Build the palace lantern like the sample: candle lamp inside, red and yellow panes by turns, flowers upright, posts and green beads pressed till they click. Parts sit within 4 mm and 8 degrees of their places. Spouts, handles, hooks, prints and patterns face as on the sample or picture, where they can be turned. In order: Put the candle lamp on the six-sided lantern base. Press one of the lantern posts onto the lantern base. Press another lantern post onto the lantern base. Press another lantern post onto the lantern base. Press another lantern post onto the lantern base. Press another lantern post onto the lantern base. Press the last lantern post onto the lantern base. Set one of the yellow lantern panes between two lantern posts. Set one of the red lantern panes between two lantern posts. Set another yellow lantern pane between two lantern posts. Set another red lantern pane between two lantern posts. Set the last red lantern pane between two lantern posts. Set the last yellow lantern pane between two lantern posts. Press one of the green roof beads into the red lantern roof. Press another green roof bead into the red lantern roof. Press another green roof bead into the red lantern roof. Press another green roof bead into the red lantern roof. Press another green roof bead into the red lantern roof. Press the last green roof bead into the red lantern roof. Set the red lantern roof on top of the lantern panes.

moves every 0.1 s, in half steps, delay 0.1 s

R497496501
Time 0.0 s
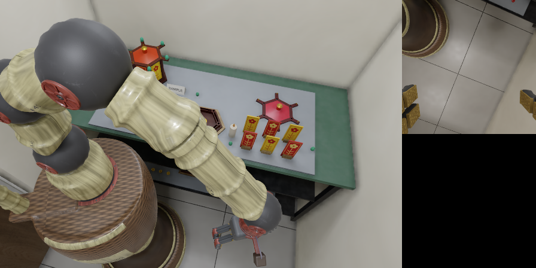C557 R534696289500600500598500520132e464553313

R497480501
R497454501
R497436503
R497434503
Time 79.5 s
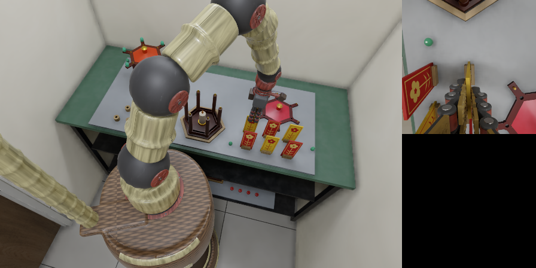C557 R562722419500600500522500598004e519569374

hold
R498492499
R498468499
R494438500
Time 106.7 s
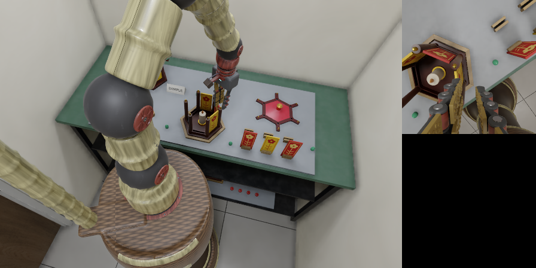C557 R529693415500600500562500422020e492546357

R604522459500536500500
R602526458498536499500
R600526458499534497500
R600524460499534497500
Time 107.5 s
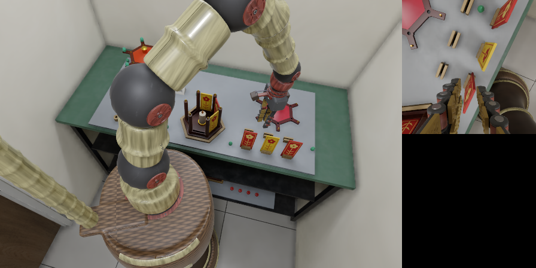C557 R576704398499600500512500401022e519558357

R602524458499534497500
R601524460501534498500
R592522463501532498500
R576518469500526496500
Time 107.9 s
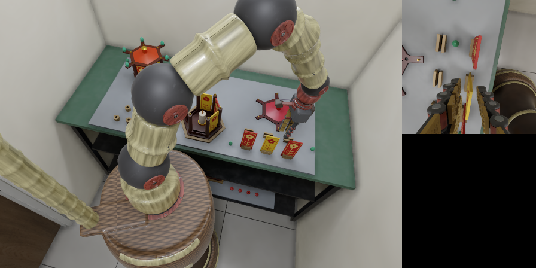C557 R595709390499600500489500401022e533566355

R543510481500516496500
R512502492
hold
hold
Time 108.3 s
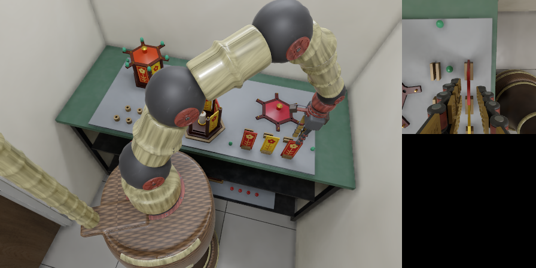C557 R603711387500600500480500402022e536568354

R499530497500504500500
R498560499500506500491
R498556499
R500524500500502500500
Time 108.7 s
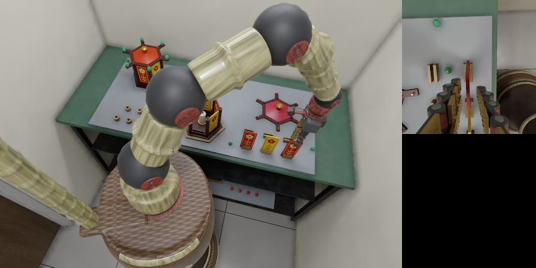C557 R603720388500600500477500403022e539574356

R497504497
hold
hold
R499496497500500500487
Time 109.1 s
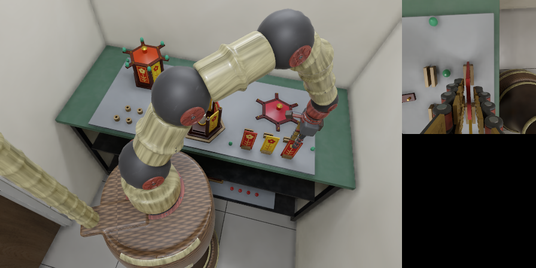C557 R603722388500600500477500403013e540575356

hold
hold
hold
hold
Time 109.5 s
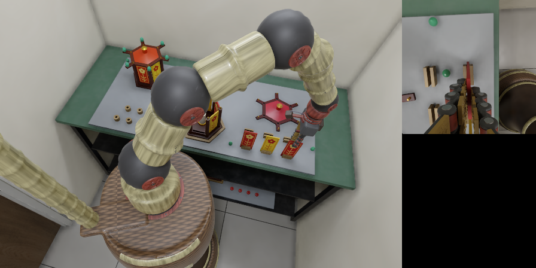C557 R603722388500600500477500403004e540575357

hold
R499492497
R499468497
R499438497
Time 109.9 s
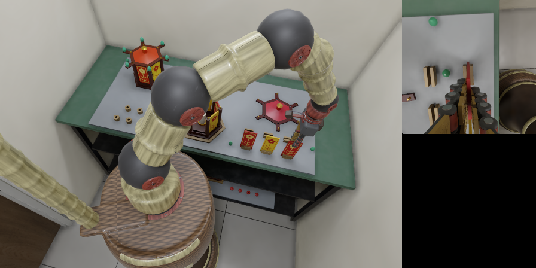C557 R603721387500600500477500403004e539573356

R498410499
R496394498500500500500
R496388498
R492388499
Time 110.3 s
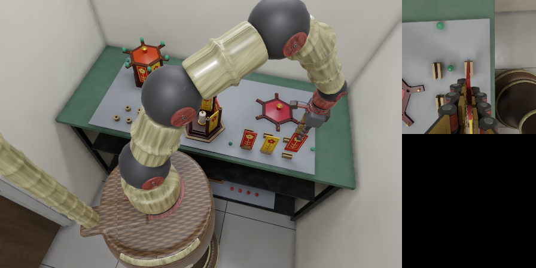C557 R603702388501600500477500403004e530561352

R472398505
R450410511
R423434517
R406456523
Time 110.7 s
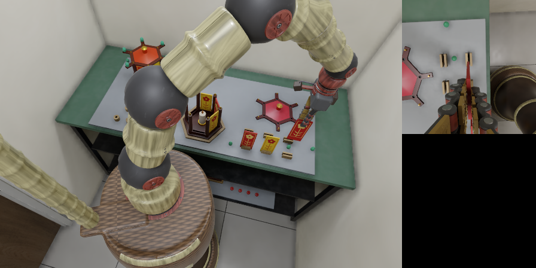C557 R593680390501600500477500403004e517550348

R397476524
R394486525
R394492525
R394490525
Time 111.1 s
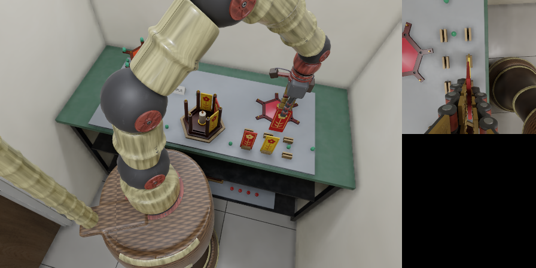C557 R573677396501600500477500403004e502544347

R392490524
R392490524
R392490524
R394490525
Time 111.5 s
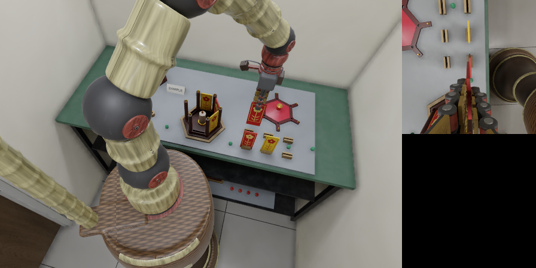C557 R550675402501600500477500403004e490540344

R394492525
R394492525
R394490525
R393490527
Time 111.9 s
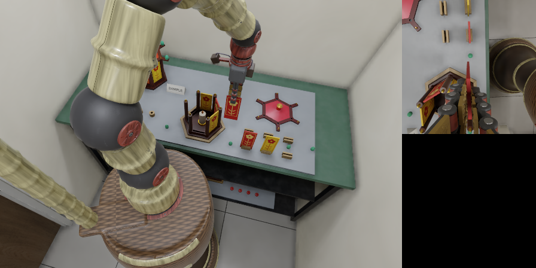C557 R527674408501600500477500403004e480537341

R391498526
R398508524
R421524517
R450536511
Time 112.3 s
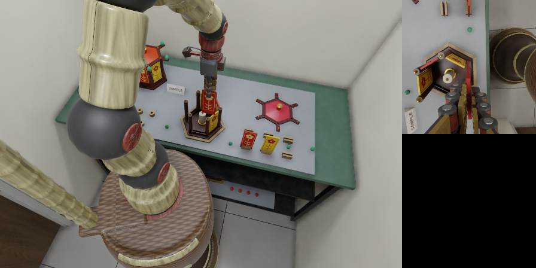C557 R505675413501600500477500403004e475537341

R476526505
hold
hold
hold
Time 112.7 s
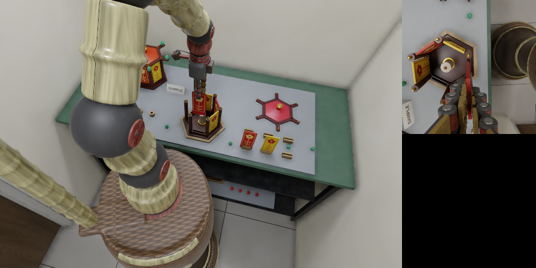C557 R501679415500600500477500403004e475538343

R499498497
hold
R500500500
hold
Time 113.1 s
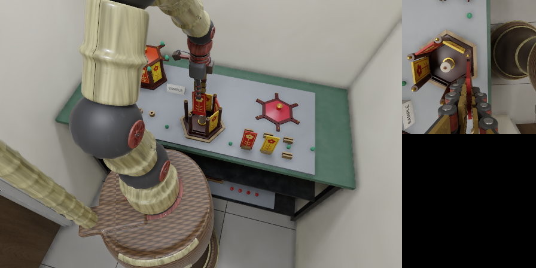C557 R501679415500600500477500403004e475538344

R501500498
hold
hold
R499496497
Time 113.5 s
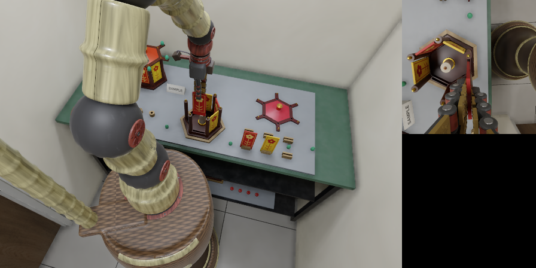C557 R501680415500600500477500403004e475538344

R499510497
R498534499
R498562499
R500586500
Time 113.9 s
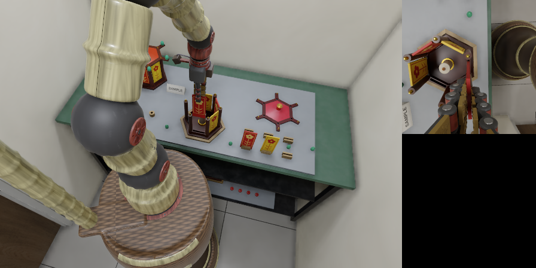C557 R501687415500600500477500403004e477541349

R501600498
R500604496
R500586496
R500554496
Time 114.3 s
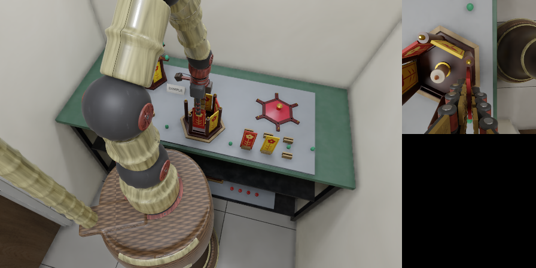C557 R501711415500600499477499403004e483551365

R500530496
R498520495
R497512497
hold
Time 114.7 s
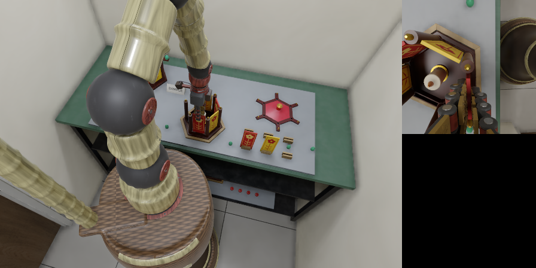C557 R501715415500600500477500403004e484554368

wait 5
R501496498
hold
hold
R499496497
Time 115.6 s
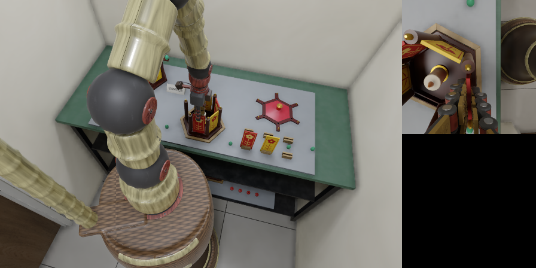C557 R501715415500600500477500403004e484554368

hold
R499500497
R499510497
R499514497
R499514497
R499510497500500500513
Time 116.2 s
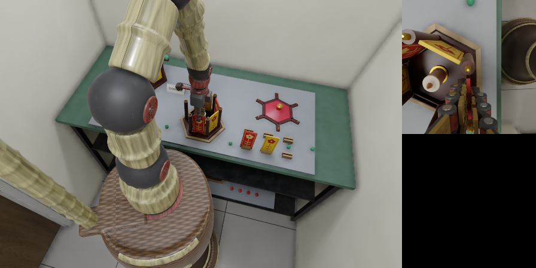C557 R501718415500600500477500403004e485556370

hold
hold
hold
hold
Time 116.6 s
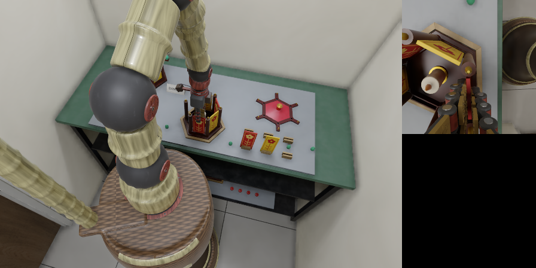C557 R501719415500600500477500403009e485556371

hold
hold
hold
R499480497
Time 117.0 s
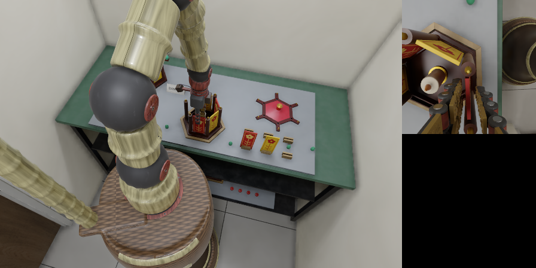C557 R501719415500600500477500403019e485556371

R499454497
R502426496
R504410495
R524420490500498500503
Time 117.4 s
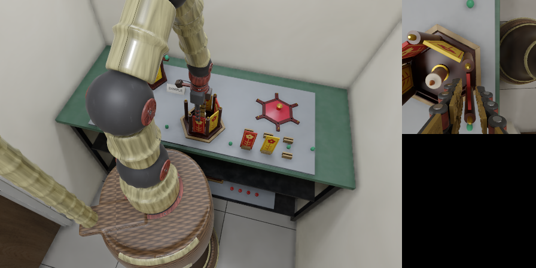C557 R501708415500600500477500403019e482548361

R557448483
R582480476
R593504474
R596516473498498499500
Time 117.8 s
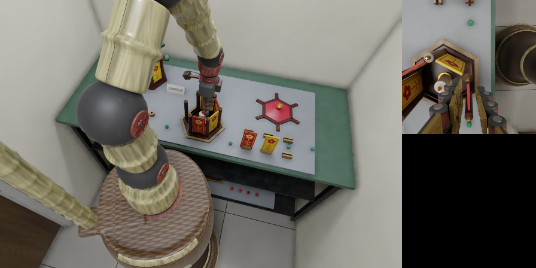C557 R514699411500600501477501403021e487546356

R594518472
R593518470
R593518470
R593518470
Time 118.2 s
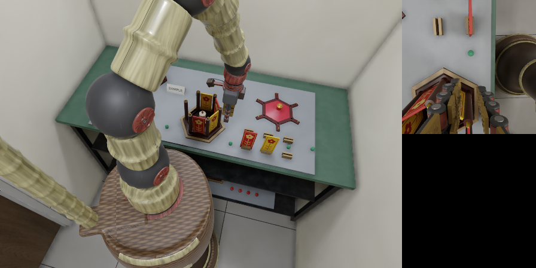C557 R535703405499600500478500402022e498550357

R593518470499498497500
R581524473
R563532479
R539528486
